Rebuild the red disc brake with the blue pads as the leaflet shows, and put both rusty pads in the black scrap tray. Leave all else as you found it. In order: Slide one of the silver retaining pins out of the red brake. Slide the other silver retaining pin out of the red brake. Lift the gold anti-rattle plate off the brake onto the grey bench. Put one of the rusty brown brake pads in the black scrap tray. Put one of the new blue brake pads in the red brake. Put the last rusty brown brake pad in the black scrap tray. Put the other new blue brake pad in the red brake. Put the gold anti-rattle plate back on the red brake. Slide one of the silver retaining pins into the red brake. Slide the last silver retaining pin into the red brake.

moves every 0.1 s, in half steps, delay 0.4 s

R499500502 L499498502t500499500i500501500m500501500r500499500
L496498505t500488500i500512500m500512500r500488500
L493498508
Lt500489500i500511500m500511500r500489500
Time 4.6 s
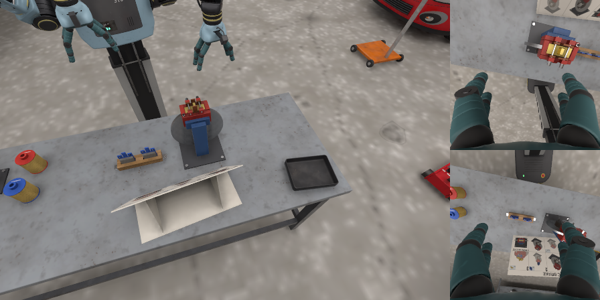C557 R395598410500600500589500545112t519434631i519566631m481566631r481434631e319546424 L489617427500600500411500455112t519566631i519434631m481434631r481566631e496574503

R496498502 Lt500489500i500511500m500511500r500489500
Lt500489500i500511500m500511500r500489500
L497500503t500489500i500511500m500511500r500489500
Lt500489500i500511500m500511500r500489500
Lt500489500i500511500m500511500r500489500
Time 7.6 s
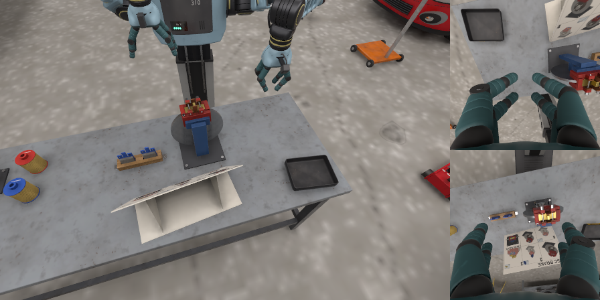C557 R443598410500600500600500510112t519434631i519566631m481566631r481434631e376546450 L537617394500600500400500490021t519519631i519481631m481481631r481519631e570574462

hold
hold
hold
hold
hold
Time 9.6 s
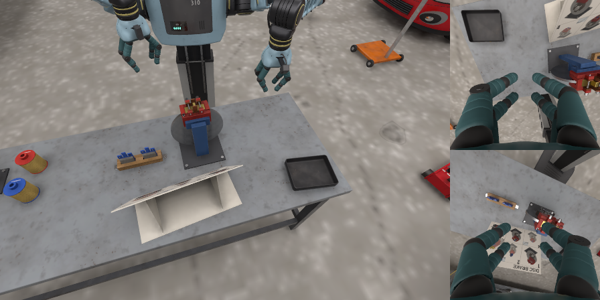C557 R434603403500600500578500563044t519472631i519532631m481532631r481468631e371553446 L536617393500600500400500490021t519519631i519481631m481481631r481519631e571574461

R474526485499454502500t500507498i500492497m500492497r500508497e486518495
R472528486499454502500t500501499i500498499m500498499r500502499e484518497
R472530486500454500500t500499500i500499500m500499500r500501500e484520497
R472532486500454500500t500498501
R472534486498454499500
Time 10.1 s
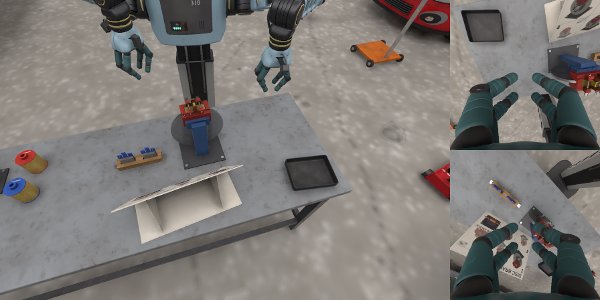C557 R429609399500600500552500586021t519482631i519519631m481519631r481481631e367559444 L536617393500600500400500490021t519519631i519481631m481481631r481519631e571574461

R471536488498454499500
R471536488500454500500
R471536488500454500500
R471536488499456502500
R472536489499458502500
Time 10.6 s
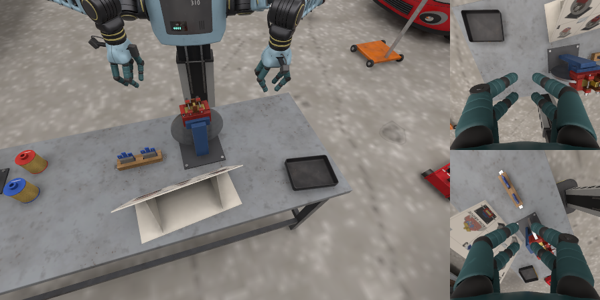C557 R423616395500600500520500598018t519483631i519517631m481517631r481483631e363563443 L536617393500600500400500490021t519519631i519481631m481481631r481519631e571574461

R474532490499462502500
R480526493500470500500
R486518495498478499500
R491512498
hold
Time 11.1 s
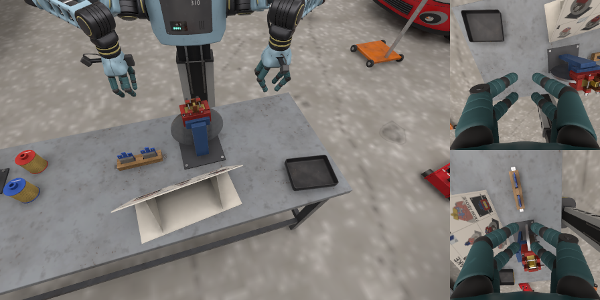C557 R417624392500600500487500599017t519483631i519517631m481517631r481483631e359569443 L536617393500600500400500490021t519519631i519481631m481481631r481519631e571574461

hold
hold
hold
hold
R499498504
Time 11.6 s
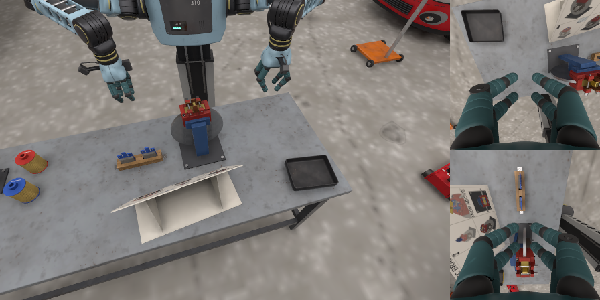C557 R414627391500600500475500597017t519483631i519517631m481517631r481483631e357572443 L536617393500600500400500490021t519519631i519481631m481481631r481519631e571574461

R499496504
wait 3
L499500502
L482502503500498497500
L438510501501496493500e474504466
L373522505502492489500e448512435
L306538518501490487500e418524409
L255548542498486490500e393542395
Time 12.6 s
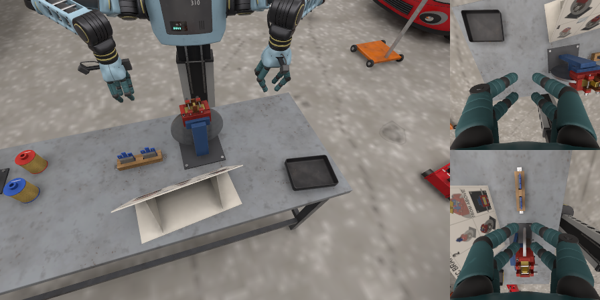C557 R414627391500600500475500597017t519483631i519517631m481517631r481483631e357572443 L536617393500600500400500490021t519519631i519481631m481481631r481519631e571574461

L231550575497486497500e377562397
L240540602496484507500e371572410
L280526610498484514500e381572432
L342512595498486517500e412562457
L409504564501492514500
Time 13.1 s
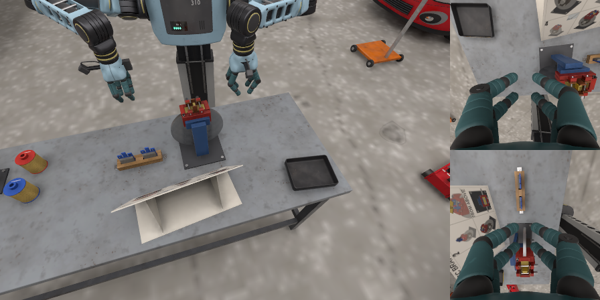C557 R414627391500600500475500597017t519483631i519517631m481517631r481483631e357572443 L514621394507600501401507486021t519519631i519481631m481481631r481519631e559577448

hold
L491500511
hold
hold
hold
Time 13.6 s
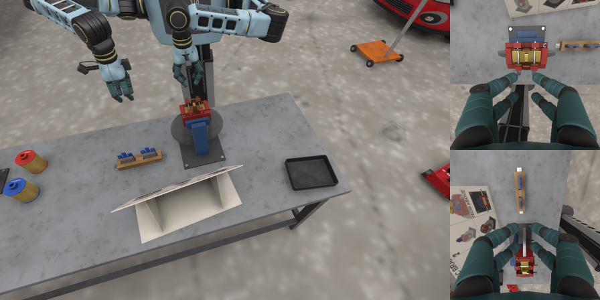C557 R414627391500600500475501597017t519483631i519517631m481517631r481483631e357571443 L465628414502600500403502475021t519519631i519481631m481481631r481519631e537590434

hold
hold
L505500504
L506498505
hold
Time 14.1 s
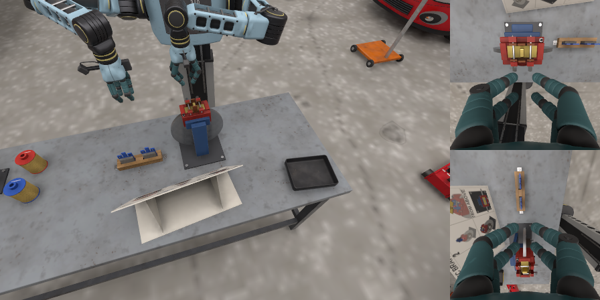C557 R414627391500600500475500597017t519483631i519517631m481517631r481483631e357571443 L464628415500600500403500475021t519519631i519481631m481481631r481519631e536590434

hold
hold
L493520508e500500500
L487544512e497496500
L478574518500498500500
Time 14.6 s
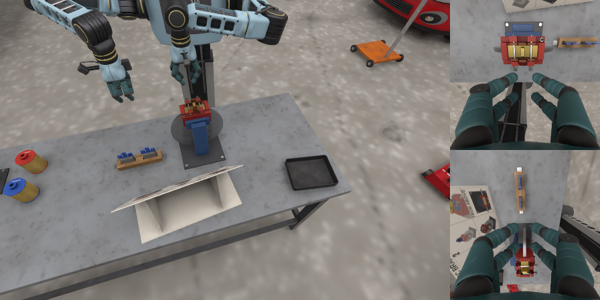C557 R414627391500600500475500597017t519483631i519517631m481517631r481483631e357571443 L464628416500600500403500475021t519519631i519481631m481481631r481519631e536590434

L476590521
L478592518499498502500
L487582512
L495566509
L500552506
L502532504
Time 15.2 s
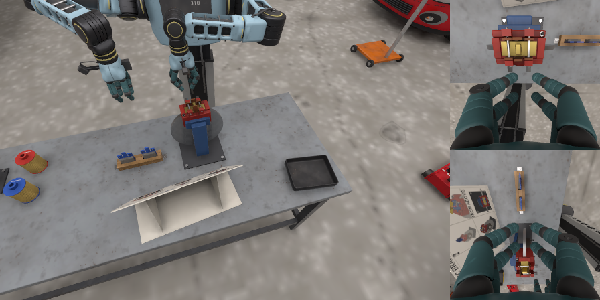C557 R414627391500600500475501597017t519483631i519517631m481517631r481483631e357572443 L461639418501600500403501474021t519519631i519481631m481481631r481519631e535592433

hold
L502502501
hold
hold
hold
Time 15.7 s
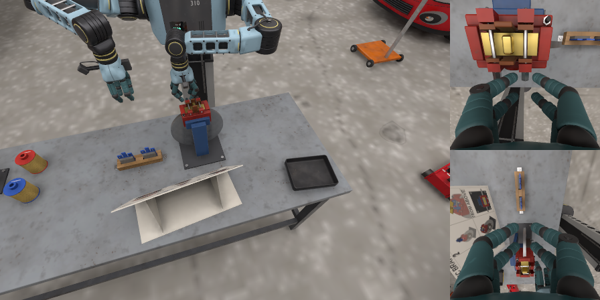C557 R414627391500600500475500597017t519483631i519517631m481517631r481483631e357572443 L459653419500600500404500473021t519519631i519481631m481481631r481519631e534598433

Lt500495500i500505500m500505500r500496500
hold
Lt500495500r500495500
Lt500495500i500505500m500505500r500496500
Lt500495500i500505500m500505500r500496500
Lt500495500r500496500
Lt500500499i500499500m500505500r500496500
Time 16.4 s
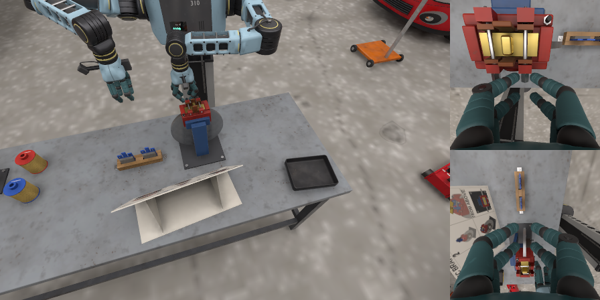C557 R414627391500600500475500597017t519483631i519517631m481517631r481483631e357572443 L459653419500600500404500473013t519515631i519485631m481485631r481516631e534598433

Lt500501499m500505500r500496500
Lm500505500r500496500
Lm500504500r500495500
Li500502499m500501500r500499500
Lt500496499i500507498m500505498r500495498
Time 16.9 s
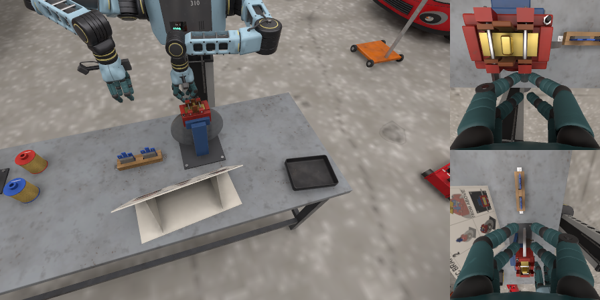C557 R414627391500600500475500597017t519483631i519517631m481517631r481483631e357572443 L459653419500600500404500473009t519512631i519486632m481491631r481510631e534598433

Lt500493498i500512496m500510495r500490495
Lt500491496i500514494m500513493r500488493
L502500504r500488494
L498500517
L494500532t500492497
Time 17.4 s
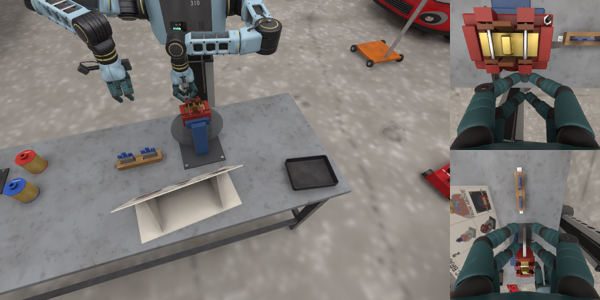C557 R414627391500600500475500597017t519483631i519517631m481517631r481483631e357572443 L459653419500600500404500473008t519512631i519488631m481494631r481507631e534598433

L490498545i500512495
L489498549
L488498550
L488500550
L487500548498500499500
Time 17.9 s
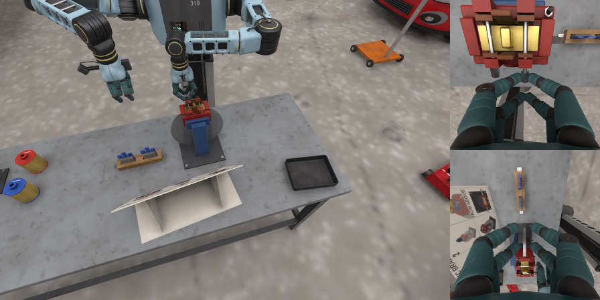C557 R414627391500600500475500597017t519483631i519517631m481517631r481483631e357572443 L458653422500600500404500473006t519511630i519489631m481495630r481506630e534599433

L491502543496500499500
L495508530490500496500
L497514519484500497500
L501516508483500495500
L502512504484500497500
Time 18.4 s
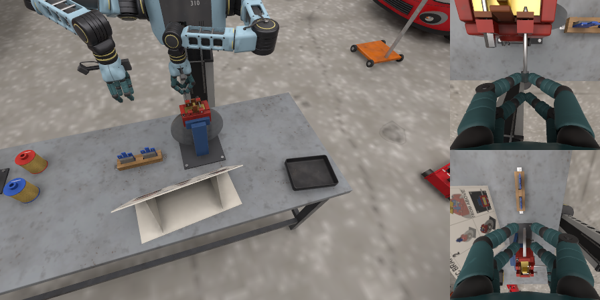C557 R414627391500600500475500597017t519483631i519517631m481517631r481483631e357572443 L456653431500600499404500473006t519511630i519489631m481495630r481506630e532599433

L502508504490500496500
hold
hold
L502500501
hold
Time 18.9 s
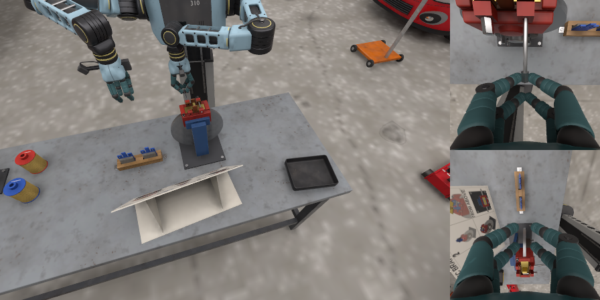C557 R414627391500600500475500597017t519483631i519517631m481517631r481483631e357572443 L455656434503599489404500473006t519511630i519489631m481495630r481506630e529598432

hold
Lt500496499i500506498m500506498r500494498
Lt500501500i500501500m500501500r500501500
Lt500502500i500498500m500498500r500502500
Lt500504500i500496500m500496500r500504500
Lt500507500i500492500m500488500r500509500
Lr500509500
Lt500503500i500497500m500491500r500508500
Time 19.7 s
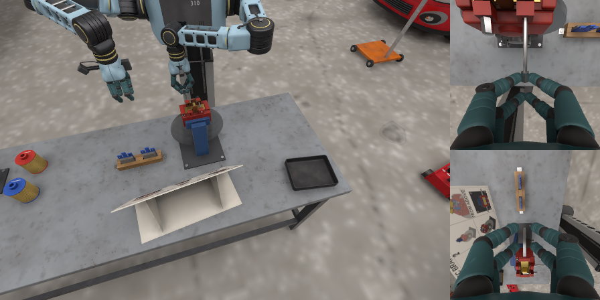C557 R414627391500600500475500597017t519483631i519517631m481517631r481483631e357572443 L455656434504599487404500473007t519512631i519488631m481494631r481507631e528597432

hold
L503486503
L503464503
L519450487504500501500
L547452464510500504500
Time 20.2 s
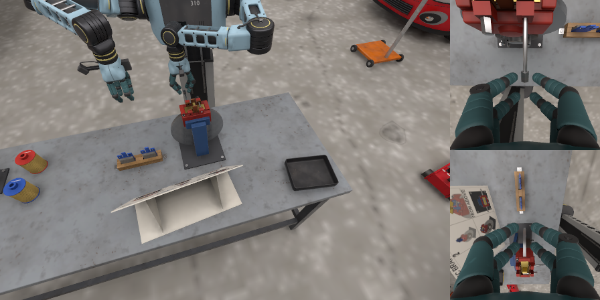C557 R414627391500600500475500597017t519483631i519517631m481517631r481483631e357572443 L455656434504599487404500473022t519519631i519481631m481483631r481517631e528597432

L573468442517500505500
L585490434519500506500
L571512443517500505500
L543530466
L519532487
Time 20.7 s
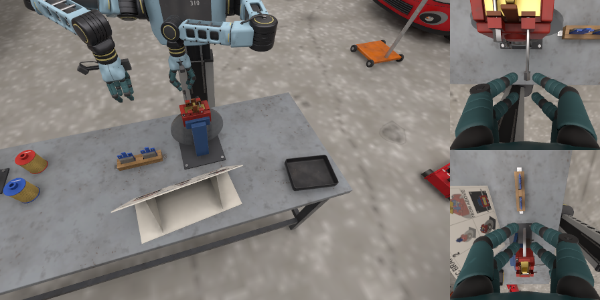C557 R414627391501600500475501597017t519483631i519517631m481517631r481483631e357572443 L457650432503599489404500473022t519519631i519481631m481481631r481519631e532595433

hold
hold
hold
hold
Lt500496500i500505500m500505500r500496500
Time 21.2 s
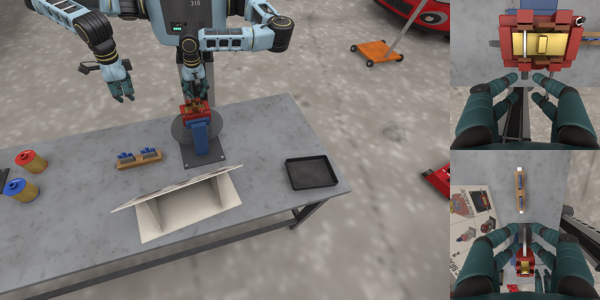C557 R414627391500600500475500597017t519483631i519517631m481517631r481483631e357572443 L470652422500600500404500473021t519519631i519481631m481481631r481519631e545598436

hold
Lt500496500i500505500m500505500r500496500
Lt500496500i500505500m500505500r500496500
Lt500496500i500505500m500505500r500496500
Lt500496500i500505500m500505500r500496500
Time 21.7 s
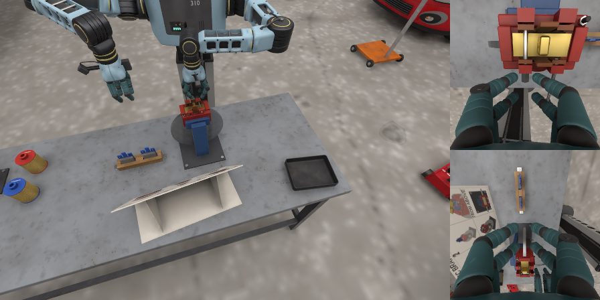C557 R414627391500600500475500597017t519483631i519517631m481517631r481483631e357572443 L470653422500600500404500473021t519519631i519481631m481481631r481519631e545599436

Lt500501500i500500499m500505500r500496500
Lt500501500i500500499m500505500r500496500
Lm500505500r500496500
Lr500496500
Lr500496500
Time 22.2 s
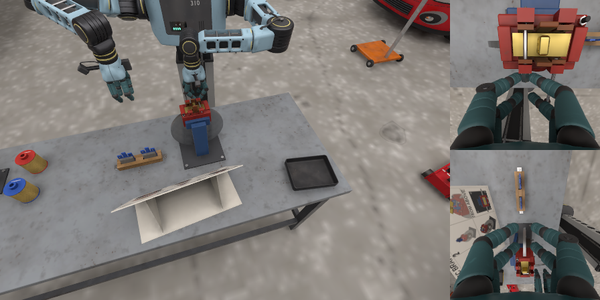C557 R414627391500600500475500597017t519483631i519517631m481517631r481483631e357572443 L470653422500600500404500473009t519513631i519488631m481489631r481513631e545599436

Lt500498499i500502499m500503499r500498499
Lt500495498i500507497m500508496r500493496
Lt500492497i500512495m500513493r500489494
L502500504t500492497i500513495m500513493r500488494
L497500516
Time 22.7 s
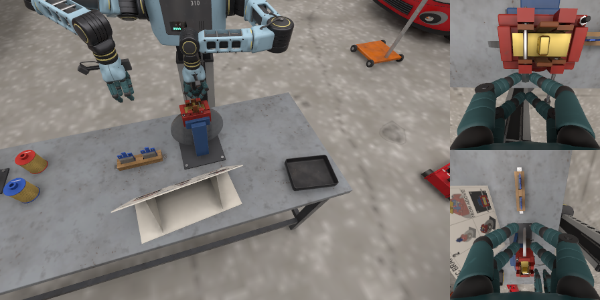C557 R414627391500600500475500597017t519483631i519517631m481517631r481483631e357572443 L470653422500600500404500473010t519514631i519487631m481494632r481508631e545599436

L494500532
L489498543i500511495
L488498550
L486500552
L488500550
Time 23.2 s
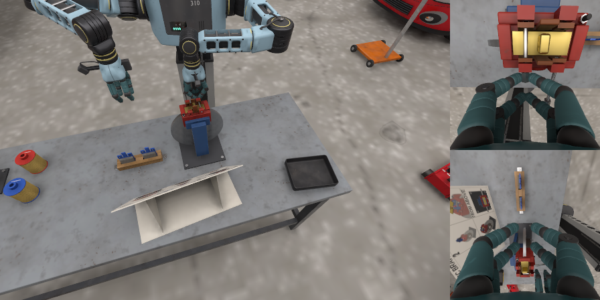C557 R414627391500600500475500597017t519483631i519517631m481517631r481483631e357572443 L469653423500600500404500473006t519512630i519489630m481496631r481507630e545599436

L490502547500500500500
L491502543497500500500
L494508532490500496500
L495514517483500495500
L499516507481500494500
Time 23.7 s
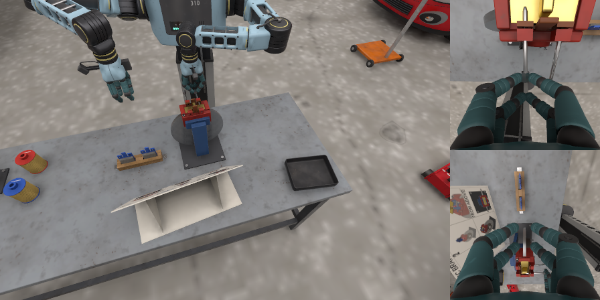C557 R414627391500600500475500597017t519483631i519517631m481517631r481483631e357572443 L466653433500600499404500473006t519512630i519489630m481496631r481507630e543599436

L500514503484500497500
hold
hold
L503500503497500500500
hold
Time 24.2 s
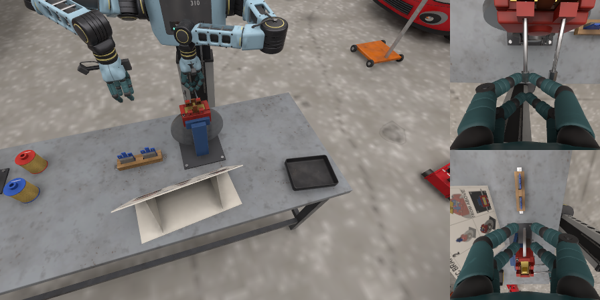C557 R414627391500600500475500597017t519483631i519517631m481517631r481483631e357572443 L465656437503599490404500473006t519512630i519489630m481496631r481507630e540598434

hold
hold
Lt500496499i500506498m500506497r500494498
Lt500501500i500501500m500499500r500499500
Lt500502500i500498500m500498500r500502500
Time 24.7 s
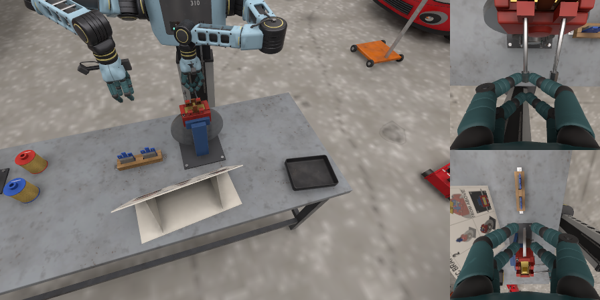C557 R414627391500600500475500597017t519483631i519517631m481517631r481483631e357572443 L465656437503599487404500473006t519512630i519489630m481496631r481507630e539598434

Lt500504500i500496500m500496500r500504500
Lt500507500i500492500m500488500r500510500
Lm500488500
Lt500502500i500496500r500507500
hold
L500488503t500499500r500502500
L500468503
L502448491507500501500
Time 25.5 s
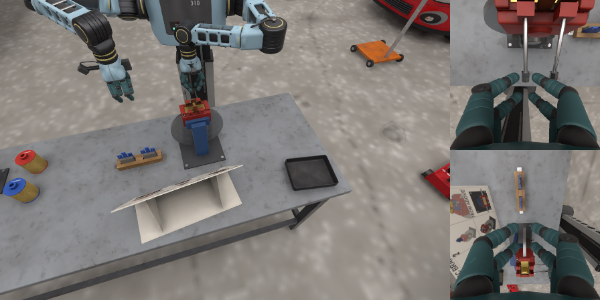C557 R414627391500600500475500597017t519483631i519517631m481517631r481483631e357572443 L465656437503599487404500473020t519519631i519482631m481486631r481515631e539598434

L505436473517500505500
L507436450529500507500
L510446434536500510500
L512460420540500512500
L511470409542500513500
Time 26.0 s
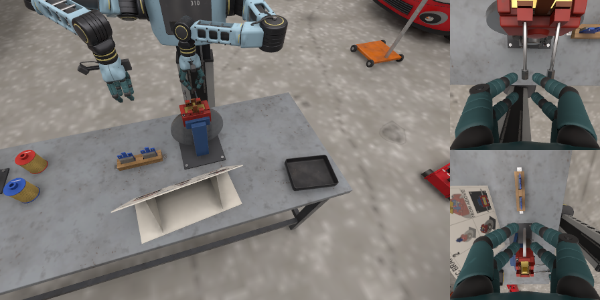C557 R414627391500600500475500597017t519483631i519517631m481517631r481483631e357572443 L465652437503599488404500473021t519519631i519481631m481481631r481519631e539596434

L510484404538500512500
L507500407532500509500
L505518427522500506500
L504534456513500503500
L503544484
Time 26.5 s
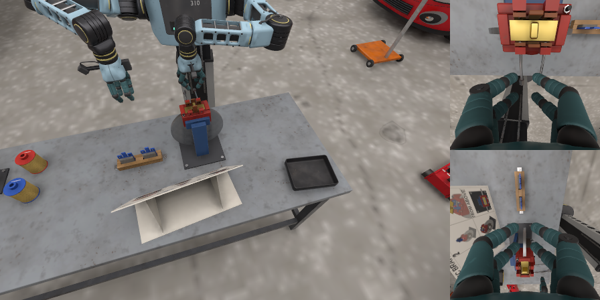C557 R414627391500600500475501597017t519483631i519517631m481517631r481483631e357572443 L467641423497599514404500473021t519519631i519481631m481481631r481519631e542596435

L503544497
L503536503
hold
hold
hold
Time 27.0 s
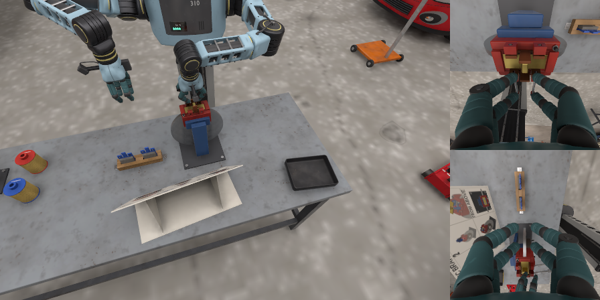C557 R414627391500600500475500597017t519483631i519517631m481517631r481483631e357572443 L467645409492595531404501473021t519519631i519481631m481481631r481519631e536600434

hold
Lt500496500i500504500m500505500r500495500
hold
Lt500496500i500504500m500505500
Lt500496500i500504500m500505500r500495500
Lt500496500i500504500m500505500r500495500
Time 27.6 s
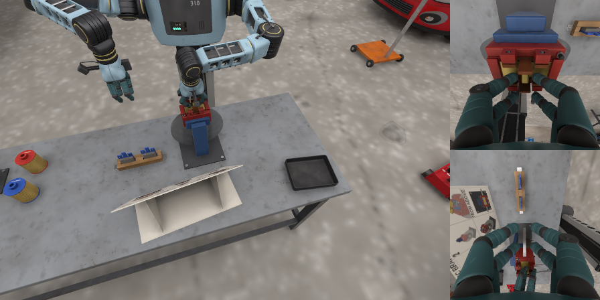C557 R414627391500600500475500597017t519483631i519517631m481517631r481483631e357572443 L467650409492595530404500473021t519519631i519481631m481481631r481519631e537602434

Lt500496500i500504500m500505500r500495500
Lt500501500i500499500m500505500r500495500
Li500499500m500505500r500495500
Lm500505500r500495500
Lt500494497i500510496m500508496r500492496
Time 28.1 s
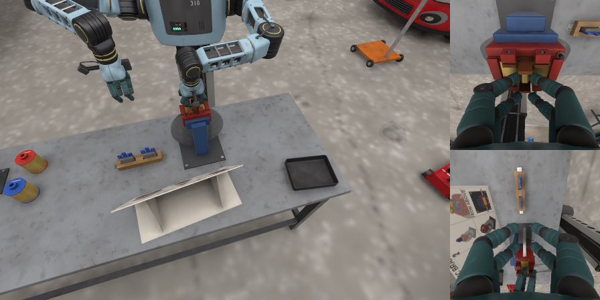C557 R414627391500600500475500597017t519483631i519517631m481517631r481483631e357572443 L467650409492595530404500473010t519513631i519486631m481488631r481512631e537602434

Lt500481491i500528485m500525484r500475484
Lt500471483i500540471m500538468r500462468
L500496503t500470481i500542466m500540463r500460464
L500478503r500461464
L503456503m500539464
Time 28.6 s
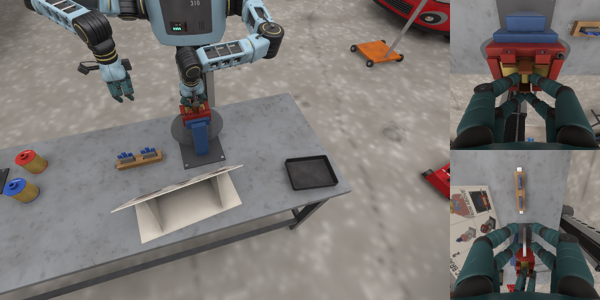C557 R414627391500600500475500597017t519483631i519517631m481517631r481483631e357572443 L467650409492595530404500473010t519513630i519487631m481494631r481507631e537602434

L508436497499498502500
L520430486500494500500
L549450463500486500500
L577478440500478500500
L602510433500472500500
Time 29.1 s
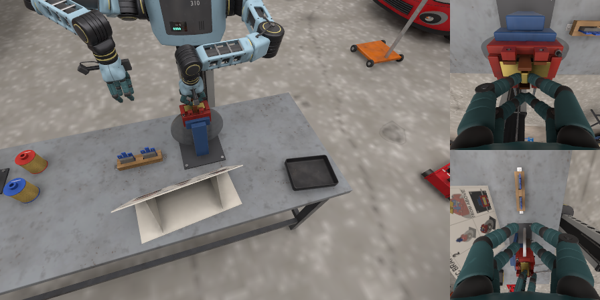C557 R414627391500600500475500597017t519483631i519517631m481517631r481483631e357572443 L467647409492595530404500473005t519510629i519489630m481496630r481505630e536601434

L612532439500468500500
L614558459498468499500
L606576476498468499500
L593594494498470499500
L583606506498468499500
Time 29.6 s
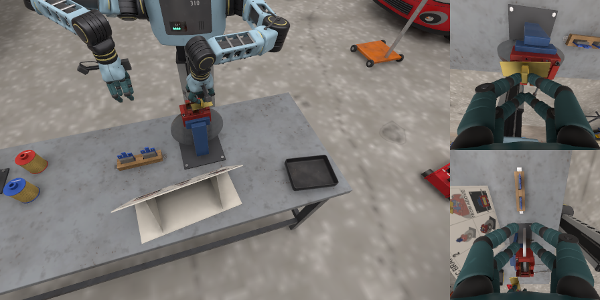C557 R414627391501600500475501597017t519483631i519517631m481517631r481483631e357572443 L478639400488595529407500463005t519510629i519489630m481496630r481505630e541597435

L570616514498470499500
R500500503 L562622520500468500500
L554624524500470500500
L548624524500470500500
L544626526498470499500e523540534
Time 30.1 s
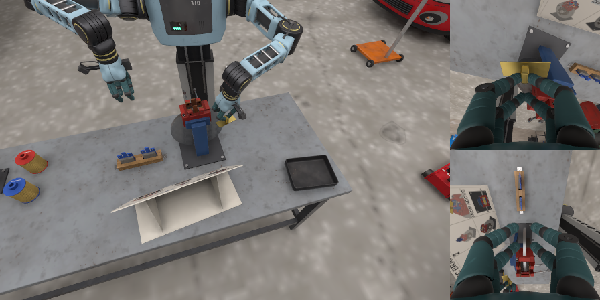C557 R414627391500600500475501597017t519483631i519517631m481517631r481483631e357572443 L499655394482595525419500442005t519510629i519489630m481496630r481505630e555605442

L541628526498470499500e518538531
L538626526498470499500
L534624525497470500500
L527610521497476500500
L518592516497482500500
